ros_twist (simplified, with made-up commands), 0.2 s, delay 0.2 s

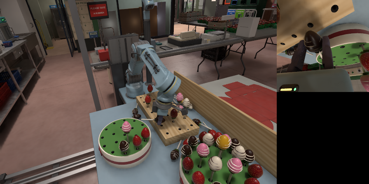R 673 -75 90, -6 -16 -98, 93 -38 1, 34. Base. Camera 1153 -314 556, -83 26 -50, 34 94 -7

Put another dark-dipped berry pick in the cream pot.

twist: {linear: {x: -0.020, y: -0.043, z: 0.103}, angular: {x: 0.79, y: -0.68, z: -0.33}}
gripper: {position: 0.032}
cmd_vel: {linear: {x: 0.000, y: 0.000}, angular: {z: 0.00}}
